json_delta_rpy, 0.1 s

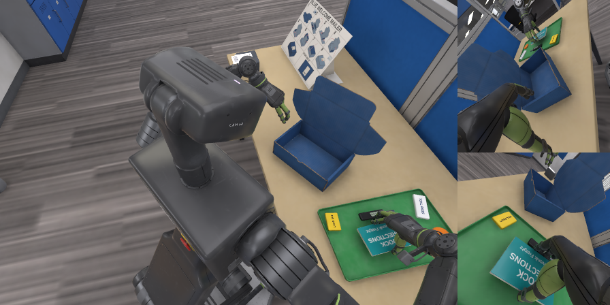R 422 -361 828, 0 0 -100, 45 89 0, 86, tips 15 -3 125, 21 99 126, 4 98 125, -13 97 122, -28 97 106. L 494 202 928, 17 -1 -99, -16 99 -3, 96, tips 15 12 123, 23 -106 124, 6 -106 125, -10 -40 66, -22 -39 60. Base. Camera -75 -252 1664, 34 48 -81, 75 -66 -7

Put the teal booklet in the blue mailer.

{"right": {"position": {"x": 0.1, "y": 0.8, "z": 2.6}, "grip": 0.74}}
